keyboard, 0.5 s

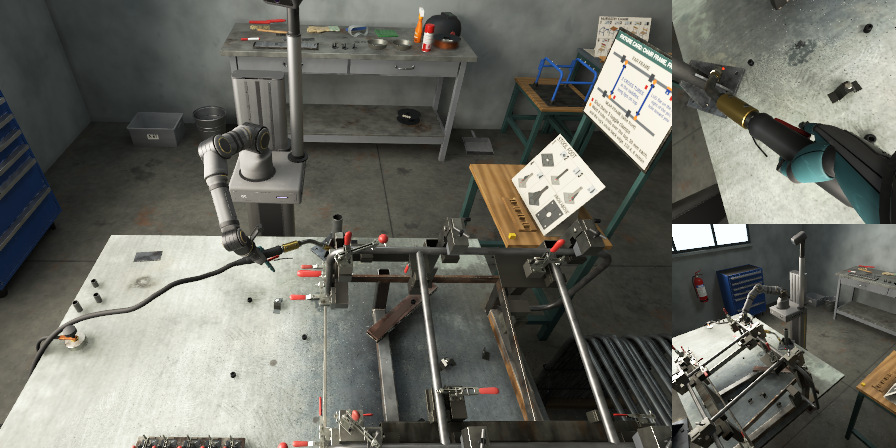R -234 1087 1098, 2 46 89, 44 79 -42, 12, tips 16 53 94, 19 121 81, 6 33 74. Base. Camera 1198, 2 66 76, 100 -3 0

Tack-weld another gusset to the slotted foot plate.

> a46 r20 s29 k1 e1 l1 x12
